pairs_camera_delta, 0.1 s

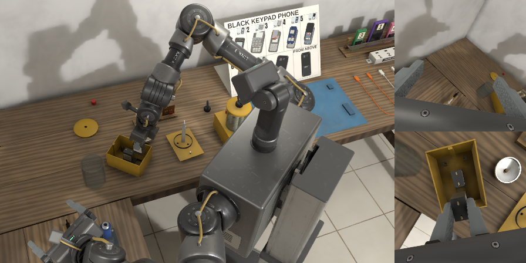R -194 39 1609, -27 54 80, 38 -70 60, 21. L -325 212 1086, -69 -26 67, 61 -70 36, 110. Base. Camera 1405, 7 -64 -77

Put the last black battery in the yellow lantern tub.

R: position x=+0 y=+5 z=+7 rotation rx=+0.0 ry=+0.0 rz=+0.0 grip=-6 | L: position x=+0 y=+0 z=+0 | base forward=+0 left=+0 turn_left=+0.0
